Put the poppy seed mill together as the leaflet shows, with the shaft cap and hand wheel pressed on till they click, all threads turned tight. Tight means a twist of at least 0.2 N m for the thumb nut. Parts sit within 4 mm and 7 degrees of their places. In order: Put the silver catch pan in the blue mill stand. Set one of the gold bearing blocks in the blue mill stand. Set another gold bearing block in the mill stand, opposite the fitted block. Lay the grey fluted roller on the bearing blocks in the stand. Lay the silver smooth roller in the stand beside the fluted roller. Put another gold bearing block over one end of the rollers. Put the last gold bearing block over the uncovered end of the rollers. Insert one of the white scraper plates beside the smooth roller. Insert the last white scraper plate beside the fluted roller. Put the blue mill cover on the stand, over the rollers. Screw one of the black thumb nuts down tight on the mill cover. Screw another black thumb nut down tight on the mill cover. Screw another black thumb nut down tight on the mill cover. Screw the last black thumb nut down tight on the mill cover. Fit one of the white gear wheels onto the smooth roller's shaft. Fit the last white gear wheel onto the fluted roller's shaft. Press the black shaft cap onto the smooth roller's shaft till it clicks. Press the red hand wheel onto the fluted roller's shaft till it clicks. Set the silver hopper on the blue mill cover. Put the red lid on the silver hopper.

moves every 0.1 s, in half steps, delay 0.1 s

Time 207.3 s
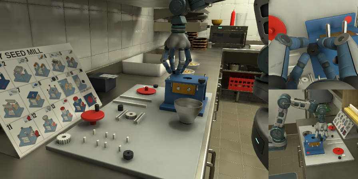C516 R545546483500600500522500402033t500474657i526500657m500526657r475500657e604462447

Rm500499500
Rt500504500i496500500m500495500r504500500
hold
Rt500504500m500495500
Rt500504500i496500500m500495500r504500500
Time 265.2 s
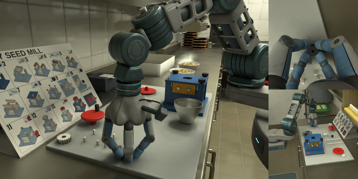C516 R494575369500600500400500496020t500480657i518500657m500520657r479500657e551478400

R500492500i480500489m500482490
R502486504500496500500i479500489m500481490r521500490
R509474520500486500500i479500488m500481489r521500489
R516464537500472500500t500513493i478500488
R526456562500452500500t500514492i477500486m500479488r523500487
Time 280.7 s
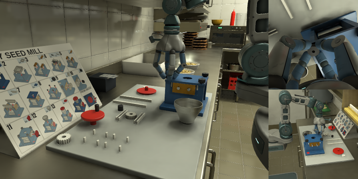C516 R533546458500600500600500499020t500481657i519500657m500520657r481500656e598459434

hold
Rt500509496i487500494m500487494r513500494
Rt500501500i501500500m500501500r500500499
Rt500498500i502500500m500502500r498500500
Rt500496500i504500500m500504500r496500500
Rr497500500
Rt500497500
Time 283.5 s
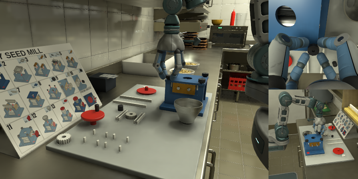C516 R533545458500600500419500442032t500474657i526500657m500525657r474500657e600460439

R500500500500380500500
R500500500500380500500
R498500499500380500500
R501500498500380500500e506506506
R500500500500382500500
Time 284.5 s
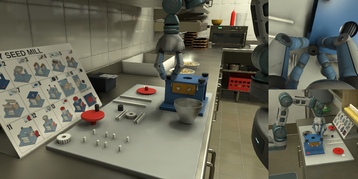C516 R533546458500600500555500416032t500474657i526500657m500525657r474500657e600461440

R500500500500500500500t500505500i495500500m500496500r504500500
hold
Rt500505500m500496500
Rt500505500i495500500m500496500r504500500
Rt500499500i500500499m500501500r504500500
Rt500501499i499500499m500499499r499500500
Rt500508496i489500495m500489495r509500496
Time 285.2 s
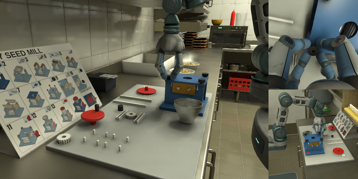C516 R533545458500600500555500417025t500478658i522500658m500523658r478500658e600461440

Rt500514494i480500491m500481491r517500491
R500500500500526500500t500513494i480500490m500481491r518500491
R500500500500572500500
R500498500502606501500t500513494i480500490m500480490r518500490
R498498499502618501500t500514493i478500488m500478488r521500489
R498498499500620500500t500516492i476500486m500475486r523500487
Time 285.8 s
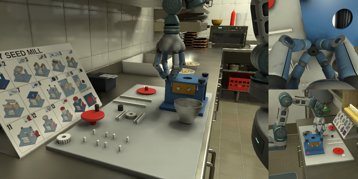C516 R533546458500600500502500400021t500481657i520500657m500521657r480500656e600461440

R498498499499620502500t500517491i474500485r524500486
R498498499500620500500m500475486
R500498500500620500500
R498498499500620500500e501502503
R500498500500620500500
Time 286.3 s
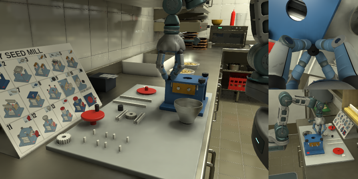C516 R533546458500600500411500453020t500481657i520500657m500520656r480500656e600460439

R499498502500620500500
R499498502500620500500
R499498502499620502500
R499498502499620502500
R499498502500620500500
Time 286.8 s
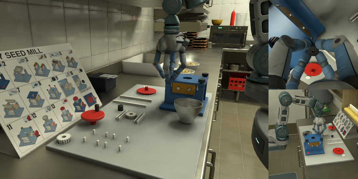C516 R533546458500600500419500558020t500481657i520500657m500520656r480500656e600460439

R500498500500620500500
R499498502500620500500
R499498502500620500500
R500498500500620500500e499500497
R500498500500620500500
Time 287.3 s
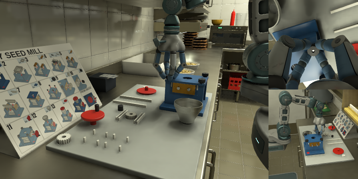C516 R533546458500600500516500599020t500481657i519500657m500520657r480500656e599459437

R500498500500620500500
R500498500501620498500
R500498500501620498500
R500498500500620500500e499500494
R500498500500592500500
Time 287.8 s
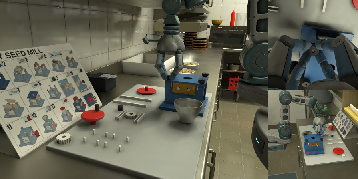C516 R533546458500600500595500530020t500481657i519500657m500520657r480500656e598459435

R500498500500546500500
hold
Rt500514493i478500488m500478488r520500488
Rt500511495i482500491m500483491r516500491
hold
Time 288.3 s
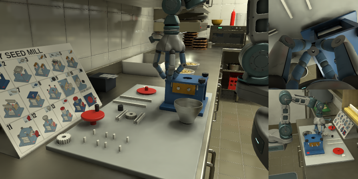C516 R533546458500600500600500499021t500481657i520500657m500520657r480500656e598459435

hold
hold
R500496500
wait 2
Rt500506498i491500496m500491496r509500496
Rt500499500i501500500m500499500r501500500
Rt500498500i502500500m500502500r498500500
Rt500496500i504500500m500504500r496500500
Rm500503499
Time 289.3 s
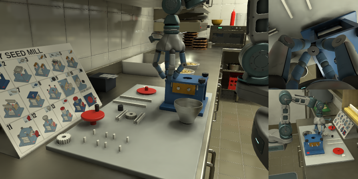C516 R533545458500600500600500499026t500478657i522500657m500523657r477500657e598459434

hold
Rt500498500i502500500m500501500
hold
R501500498500474500500t500498500r499500501
R500500500500428500500i501500500m500501501
R500500500500394500500
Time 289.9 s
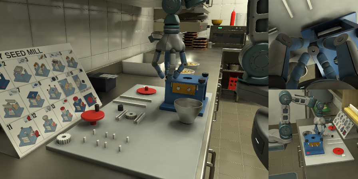C516 R533545458500600500599500514032t500475657i525500657m500525657r475500657e598459435

R500502500500382500500
R500500500500380500500
R500500500500380500500
R500500500500380500500
R500500500500380500500
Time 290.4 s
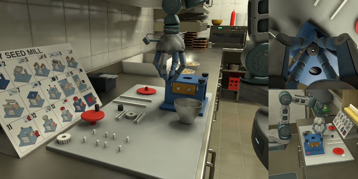C516 R533545458500600500545500590033t500474657i526500657m500526658r474500658e598459436

R500500500500380500500
R500500500500380500500e506504513
R500500500500380500500
R502500501498380499500
R498500499500380500500
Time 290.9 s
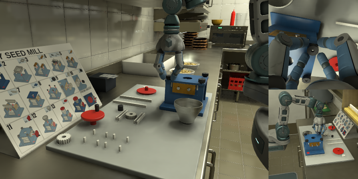C516 R533546458500600500431500573033t500474657i526500657m500526658r474500658e600460439

R498500499500382500500
R503498499500382500500
R500500500500380500500
R500500500500380500500
R500500500500380500500
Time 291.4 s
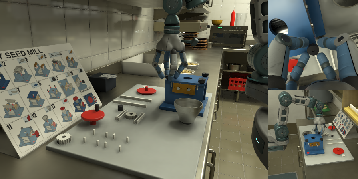C516 R533546458500600500404500471033t500474657i526500657m500526658r474500658e600460439

R500500500500380500500
R500500500500380500500
R500500500502382501500
R500500500502382501500
R500500500500380500500
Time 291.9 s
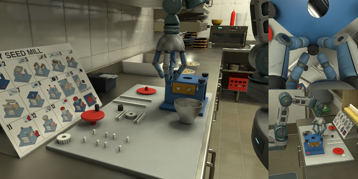C516 R533546458500600500482500402033t500474657i526500657m500526658r474500658e600461440

R500500500500380500500
R500498500500406500500
R500498500502454501500
hold
R500502500500500500500
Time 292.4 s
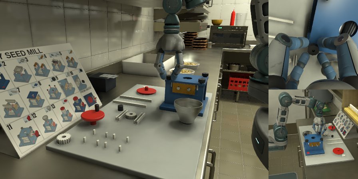C516 R533545458500600500555500417033t500474657i526500657m500526658r474500658e600461440

hold
R500500500
Rt500505500i495500500m500494500r506500500
hold
Rt500505500i495500500m500494500
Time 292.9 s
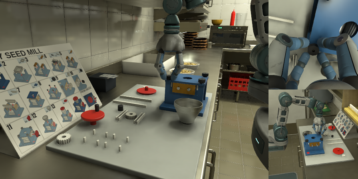C516 R533546458500600500555500417029t500476657i524500657m500524658r477500658e600461440

Rt500505500i495500500m500494500r506500500
Rt500505500i495500500m500499500r501500500
Rt500505497i492500496m500490495r509500495
Rt500515491i476500486m500474485r525500485
Rt500524484i463500473m500461472r539500472
R500498500500526500500t500526483i460500470m500459469r541500470
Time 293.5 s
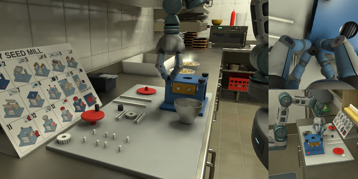C516 R533546458500600500555500417019t500481657i519500657m500519657r481500657e600461440

R500498500500574500500i461500471r540500470e502504504
R500498500500608500500
R500498500500618500500
R500498500500620500500
R500498500500620500500
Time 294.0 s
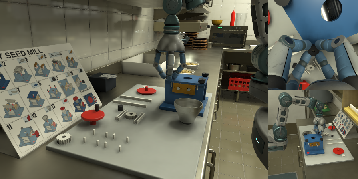C516 R533546458500600500480500402018t500482656i519500657m500519657r482500657e600461440

R498498499500620500500
R498498499501620498500
R498498499501618498500
R498498499500618500500
R500498500500620500500
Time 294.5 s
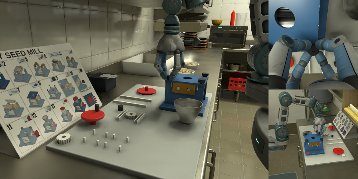C516 R533546458500600500401500485018t500482656i519500657m500519657r482500657e600460439

R500498500500620500500e502500501
R498498499500620500500
R500496500500620500500
R498498499500620500500
R498498499500620500500
